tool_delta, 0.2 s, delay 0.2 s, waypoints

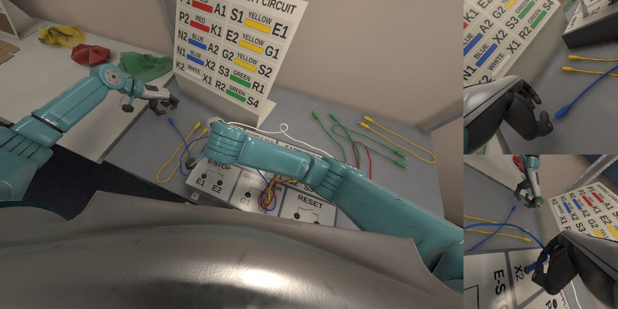R -41 440 264, 8 99 10, -27 -7 96, 0, tips 17 36 106, 19 54 109, 6 45 63. L -262 497 443, 0 100 0, -82 0 -57, 10, tips 18 -29 107, 18 -65 108, 6 -43 74. Base. Camera 1355, 0 90 44, 100 0 0

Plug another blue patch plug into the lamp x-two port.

R501498505503508499501t503514492i503486490m500500500 L500500500500501500501t500501500i500499500m500500500 B500500500
